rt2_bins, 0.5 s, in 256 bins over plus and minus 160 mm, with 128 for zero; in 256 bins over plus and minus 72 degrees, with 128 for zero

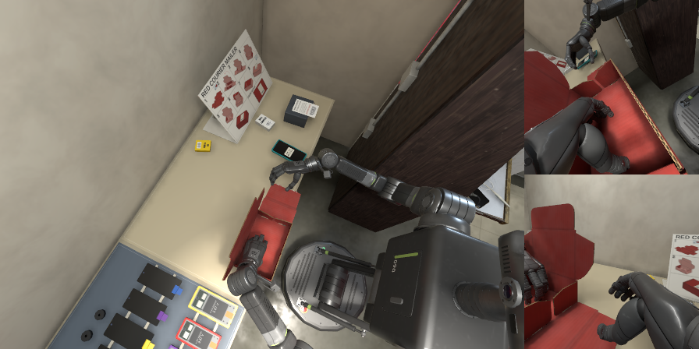R 463 -222 931, 24 66 -71, 89 13 43, 57, tips 15 11 124, 21 83 125, 4 83 125, -12 83 121, -28 86 110. L 431 59 876, -3 -1 -100, -8 100 -1, 80, tips 16 1 124, 21 -90 126, 3 -98 124, -13 -93 122, -28 -94 107. Base. Camera 411 135 1873, 14 -36 -92, -91 -40 2

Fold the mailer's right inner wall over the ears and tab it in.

0 97 94 126 75 66 158 102 128 128 128 128 128 128 128 128 128 128 128 128 128 128 128 128 128 128 128 128 128 51 128 128 128 128 128 128 128 128 128 128 128 128 128 128 128 128 128 128
